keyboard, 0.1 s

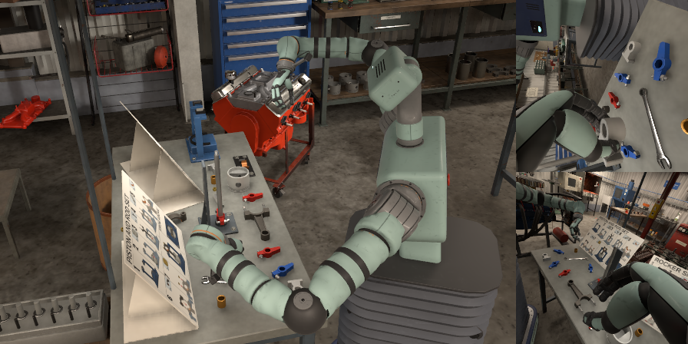R 84 737 1610, 30 88 -37, -78 0 -63, 25, tips 13 20 105, 20 58 105, 6 58 106. L -102 930 1060, -30 83 47, -84 -1 -54, 20, tips 12 -21 104, 20 -56 106, 5 -51 105. Base. Camera 1074, -1 53 85, 100 2 0

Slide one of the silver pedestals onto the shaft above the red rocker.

L> a3 r14 w17 q3 x14
